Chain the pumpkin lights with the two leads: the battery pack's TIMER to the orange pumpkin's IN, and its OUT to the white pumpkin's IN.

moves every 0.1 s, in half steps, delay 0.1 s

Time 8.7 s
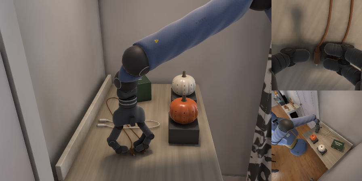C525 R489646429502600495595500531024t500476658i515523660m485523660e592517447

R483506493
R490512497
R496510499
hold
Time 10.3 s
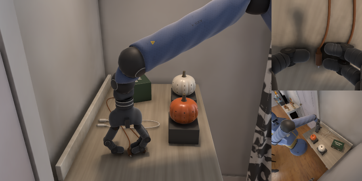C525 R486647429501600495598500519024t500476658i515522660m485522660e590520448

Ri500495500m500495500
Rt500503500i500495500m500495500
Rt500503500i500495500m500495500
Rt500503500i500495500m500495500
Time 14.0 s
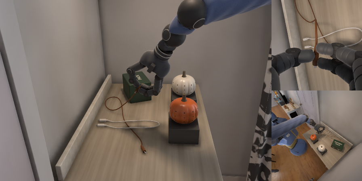C525 R499604473455583532576554465003t500484659i515508661m485512660e643506461

R549508605491538516500e551532535
R549518605487536511500e541538535
R548520604488534506500
R545520605488532503500
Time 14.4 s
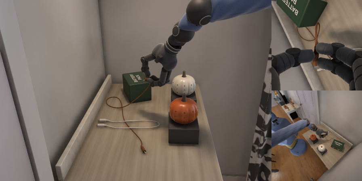C525 R510605497456581539556559441003t500484659i515508661m485512660e654512468

R544516609484532501500
R543512611481530499500e503530522
R540514611480528497500e491528519
R538522607479526495500
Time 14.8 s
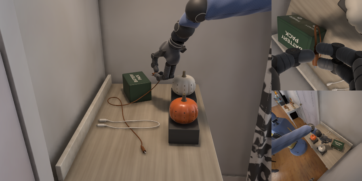C525 R520610521464586538540550423003t500484659i515508661m485512660e658519474

R536538603479524492500
R531556597477520488500
R524572586477518488500
R504578572478514486500
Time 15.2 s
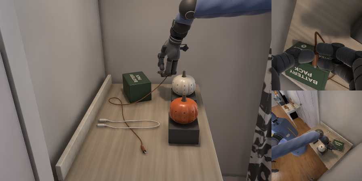C525 R528619543475593527527533410003t500484659i515508661m485512660e651528478

R488576561479512485500
R469564546482510487500
R461550533487506488500
R463532523491504491500
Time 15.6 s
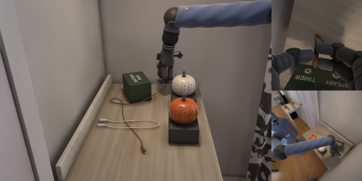C525 R526635557486598512521514403003t500484659i515508661m485512660e629540481

R469518512495504494500
R484506505
hold
R501498498503500500500
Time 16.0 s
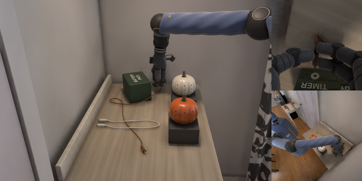C525 R520641561491599506519508402003t500484659i515508661m485512660e611548479

R500498497
R495498496t500509495i500492496m500493497
R486500495501498498500t500513492i500489493m500489494
R478502493501496498500t500515490i500487492m500488493
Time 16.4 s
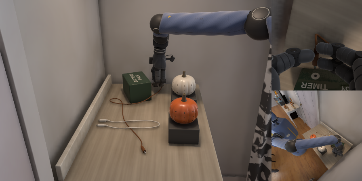C525 R520641561491599507519509402003t500484659i515508661m485512660e610548479

R474502491500494500500t500516490m500487493
R480502493
R489500495502498501500e481504496
R496498495e488504499
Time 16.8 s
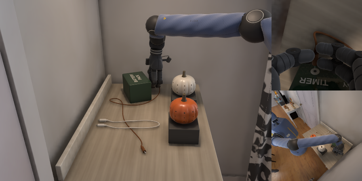C525 R516642560492599507522508403002t500485659i515508661m485511660e605550477

Re492508501
hold
hold
R494496495
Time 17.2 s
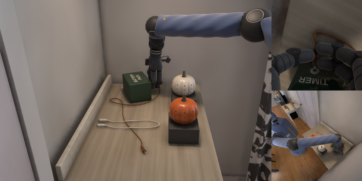C525 R515642560491599507523509403002t500485659i515508661m485511661e605549477

R489496495
R488498493
R489498495
R491498496
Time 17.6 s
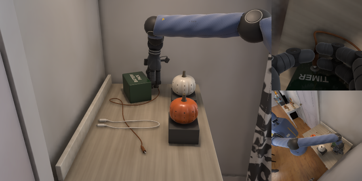C525 R513642559491599507523509403002t500485659i515508661m485511661e604549476

R491496496
R489496495
R488496493
R486496495
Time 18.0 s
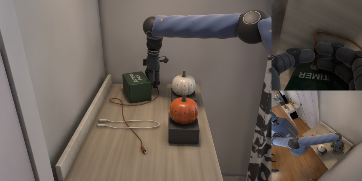C525 R512642559491599507523509403002t500485659i515508661m485512661e602550475

R485496494
hold
hold
hold
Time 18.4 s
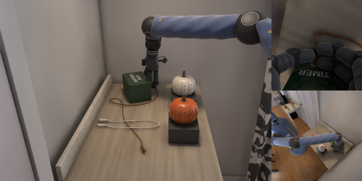C525 R511642559491599507523509403002t500485659i515508661m485512661e600550475

R498498496
R501498496501502498500
R502498497
hold
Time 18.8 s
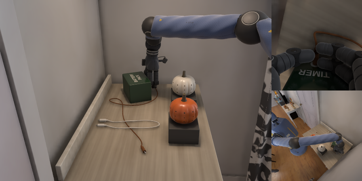C525 R511642559491599507523509403002t500485659i515508661m485512661e601550475

Rt500510493i500493494m500492494
Rt500500498i500505497m500502497
Rt500492501i500513499m500509499
Rt500492500m500510500
Rt500492500i500511501m500511501
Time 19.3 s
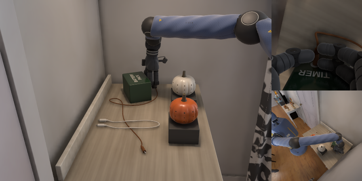C525 R511642559491599507523509403006t500484659i515512659m485513659e601550475

Rt500497499i500505500m500508500
Ri500502500m500506500
hold
Rm500503501
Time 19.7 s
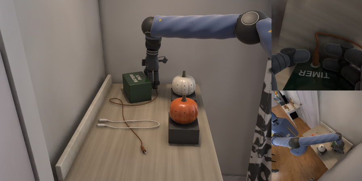C525 R511642559492599507523509403023t500476658i515522660m485523659e601550475

Rm500502501
Rm500501501
Rm500500501
R501494496i500501500
R508482486505496504500
R516464475512490507500
R524442463519484511500m500499500
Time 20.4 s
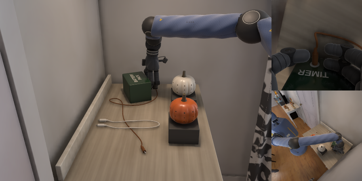C525 R511642558491599508524510403024t500476658i515522660m485524661e605548476

R523434452523480512500
R516428437527476514500
R507424423531472515500
R499426410532468514500e599442486
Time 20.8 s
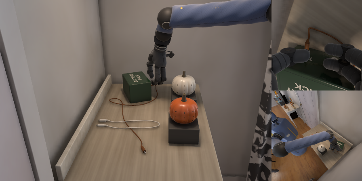C525 R515629549480595524535529411024t500476658i515523660m485523661e632534479

R489436400530466510500
R479454393528466506500
R473470391525466503500
R471482390522466501500e516472482
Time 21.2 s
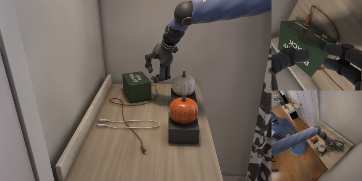C525 R513615529465586539552552432024t500476658i515523660m485523661e649522474

R471490387520464497500
R472496386518464493500
R474502387514464491500
R475506388509464487500e480478480
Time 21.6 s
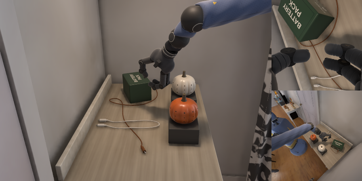C525 R507613505456580542568560456024t500476658i515523660m485523661e650515469

R475510388506464485500e469476478
R474514387504464481500e459480478
R474518390502464477500e449486478
R473524394497464473500e440488476
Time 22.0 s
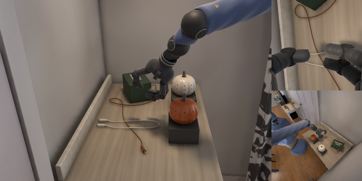C525 R502615481455582535582553480024t500476658i515523660m485523661e643509464

R476532394492464470500e432492475
R481542397489464467500e425500477
R488550402487464463500e419508478
R495554412483466463500e415514480
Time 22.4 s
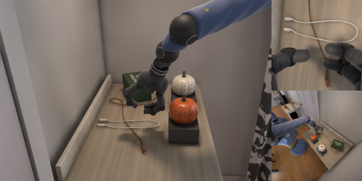C525 R498623458466592521594534503024t500476658i515523660m485523661e629506457

R499554420482470464500
R502550432482476467500
R503542445484480471500
R501532458487484478500
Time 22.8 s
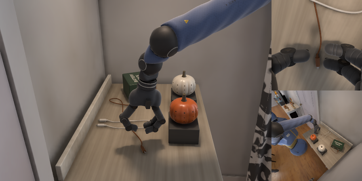C525 R498635440488599504597510522024t500476658i515523660m485523661e612509453

R501524468487488483500
R500514480493492490500
hold
R500498497498500499500
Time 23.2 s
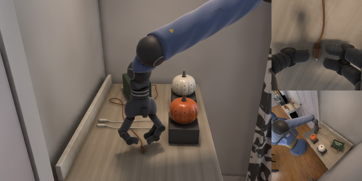C525 R499641433501600496595500531024t500476658i515523660m485523661e603512450

hold
hold
R501506498
R506518499
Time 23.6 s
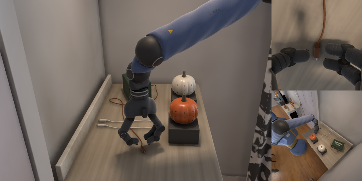C525 R499641433502600495595500531024t500476658i515523660m485523661e603512451

R507526500
R504528501
R503526500
R501520498
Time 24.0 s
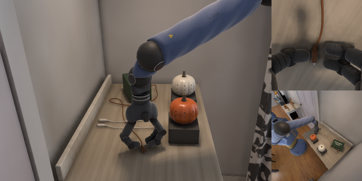C525 R500646434502600495595500531024t500476658i515523660m485523661e602515453

R500510497
R500504497i500500501
Rt500499500
Ri500500502
hold
R498500496i500501502
R496496495500498500500t500500501
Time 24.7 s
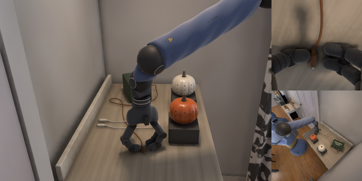C525 R500648434502600495595500531024t500476658i515522659m485522660e602516454

R496494495i500501502
hold
R500496497
Rt500505500i500494500m500495500
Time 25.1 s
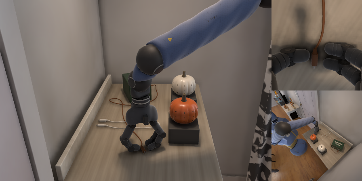C525 R500648433502600495595500532024t500476659i515523661m485523660e601516453

hold
Rt500505499i500494499m500494499
Rt500503499i500494499m500494499
Rt500503500i500494500m500495500
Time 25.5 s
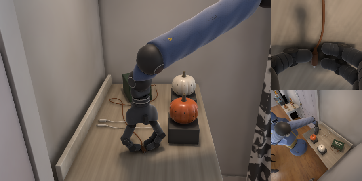C525 R500647433502600495595500532014t500481659i515517661m485518660e601516453

Ri500495500m500495500
Rt500503500i500495500m500495500
Rt500504500i500494500m500495500
Rt500499500m500499500
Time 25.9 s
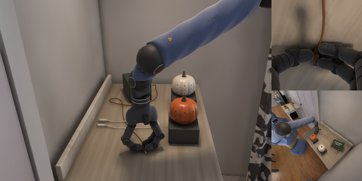C525 R500647433502600495595500532006t500483659i515511661m485512660e601516453

Ri500494499
Ri500493498m500501499
Rt500503499i500498498m500498499
Rt500505498i500498498m500497499
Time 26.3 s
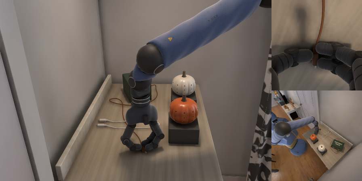C525 R500647433502600495595500532005t500482659i515507661m485512660e602516453

Rm500496499
hold
Rt500504498
hold
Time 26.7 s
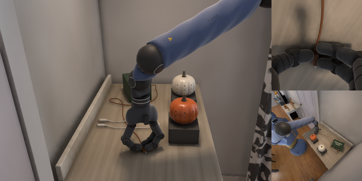C525 R500647433502600495595500532004t500483659i515508661m485512660e601516453

R500492497
R500484497
R500478497e501488488
R500480497
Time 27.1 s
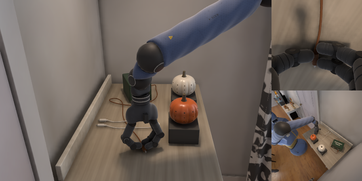C525 R500645433502600495595500532004t500484658i515508661m485511661e602515453

R497488498
R498494499
hold
hold
R508480499505508506500t500505498i500496497m500496498
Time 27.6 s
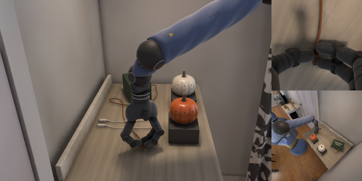C525 R500643433502600495595500532004t500484658i515508661m485511661e603513451

R519458501509516514500t500507497i500494496m500495497
R532432504514526525500m500494497
R541418508515534531500
R551404512514540535500e625458512
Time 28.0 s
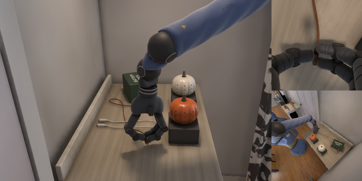C525 R503636434491600502597508521003t500484659i515508661m485511661e614509453

R554402517512542534500e628460504
R555400523508542533500e624468499
R555406533505542531500
R559412545503542527500
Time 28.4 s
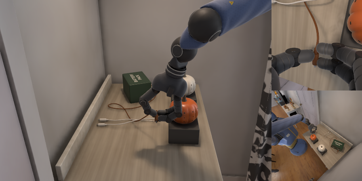C525 R514615439469594517594533493003t500484659i515508661m485511661e641500454

R560422556501542523500
R562438568497544520500e598500502
R562458578494544518500e590508506
R566484586494544515500e580520516
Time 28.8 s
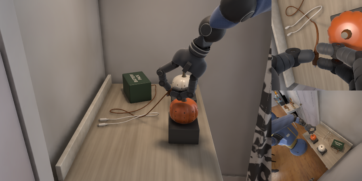C525 R527598452459587529579549464003t500484659i515508661m485511661e665498455

R569510585491544513500e570530523
R571532576489542509500e560538529
R575548567488540506500e554542532
R575562550485538504500e550544529
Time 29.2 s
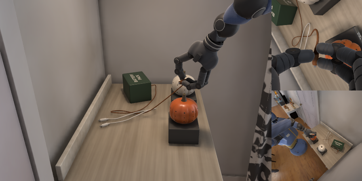C525 R542599470461585535558553438003t500484659i515508661m485511661e681504459

R578574532482538501500e546544529
R578578515480538500500e539544528
R573582499477538498500e530542527
R561584480470540493500e510538527
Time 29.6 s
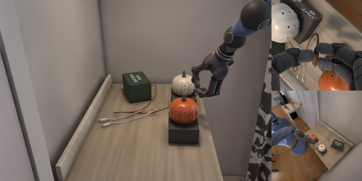C525 R559615479468589534536544418003t500484659i515508661m485511661e691513465

R547584463465542490500e490534530
R525572449465540490500e470524528
R506556440467536488500
R492540442469530488500
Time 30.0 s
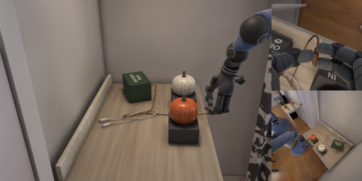C525 R570633472481596520510522403003t500484659i515508661m485511661e690520471

R483528448475524487500
R481518459481518489500
R484512468486514492500
R491504481492508497500
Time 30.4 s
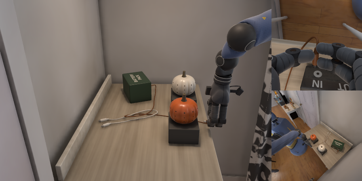C525 R568640460492600504492504400003t500484659i515508661m485511661e678522474

hold
R500498497
hold
hold
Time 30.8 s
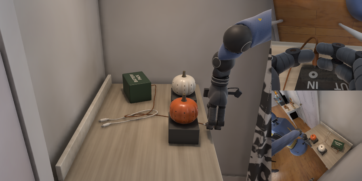C525 R567641458494600501489500401003t500484659i515508660m485511661e676522475

hold
R489500502500498500500t500510494i500491495m500491495
R480502503t500514491i500488493m500488493
R479502505500498500500t500515491m500487493e482500501
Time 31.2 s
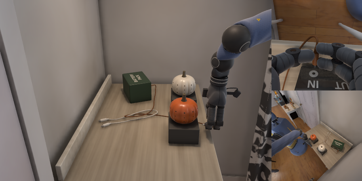C525 R566642459494600501489500401003t500484659i515508660m485511661e676523475

R483498503500498500500i500488493
hold
R498498499i500487493
hold
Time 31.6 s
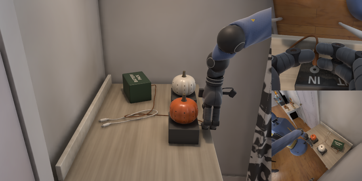C525 R563642460494600500490500400002t500485659i515508660m485511661e672522475

hold
hold
R495498496
R492498497501498498500
R491498499
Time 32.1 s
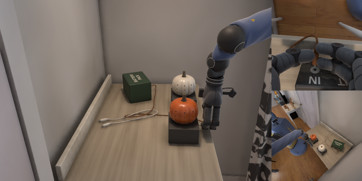C525 R563642460494600500490500400002t500485659i515507661m485511661e672522475

R493498500500498500500
R493498500
R491498499
R488496499
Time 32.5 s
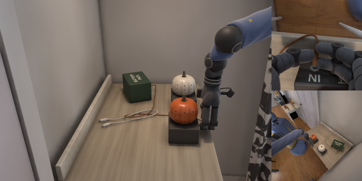C525 R561642460494600500492500400002t500485659i515507661m485511661e670522475

R488496499
R486498499
R486498499
R483496500
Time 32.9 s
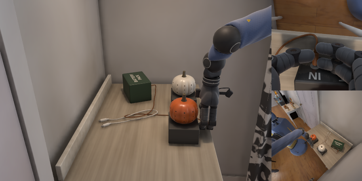C525 R560642460494600500492500400002t500485659i515507661m485511661e668522476

R483496500
hold
hold
hold
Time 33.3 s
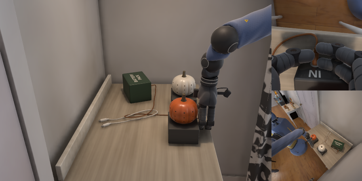C525 R559642460494600500492500400002t500485659i515507661m485511661e667522476

R495496496
R500496497
R501496496
Rt500516490i500487492m500487492
Rt500510493i500493494m500492494
Rt500500498i500505497m500503497
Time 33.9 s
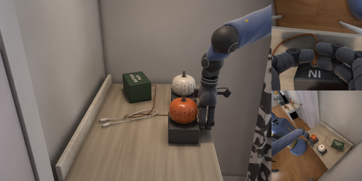C525 R559642460494600501492500400002t500484659i515507661m485511661e668522476

Rt500493501i500513499m500510499
R500496497t500492502m500511500
Rt500492500i500511501m500511501
Rt500497499i500505500m500508501
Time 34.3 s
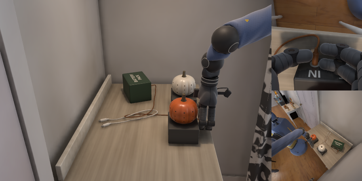C525 R559642460494600501492500400015t500480660i515517660m485517659e668522476

Ri500502500m500506500
hold
Rm500502500
Rm500500501
